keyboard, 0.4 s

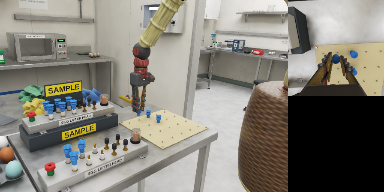R -5 394 1026, 0 100 -1, 75 0 66, 24. Base. Camera 1319, 1 31 95, 100 -5 0

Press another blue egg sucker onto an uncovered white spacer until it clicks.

> a27 r27 s77 x24
